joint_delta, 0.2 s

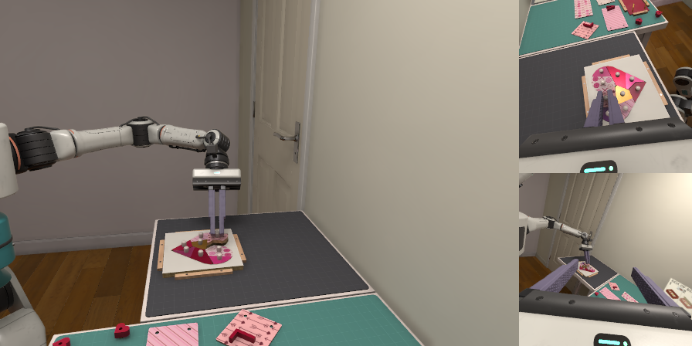R joints 43 31 17 121 -73 87 -27, 403 -157 319, 30 95 -7, 92 -27 27, 128. L joints 108 83 -107 86 -56 67 -57, 503 421 46, 38 -51 -77, -80 -60 0, 11. Torso joints 206. Base. Camera 974 -218 435, -46 84 -28, 87 49 3

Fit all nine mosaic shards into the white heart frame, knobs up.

L499500500501499498500489
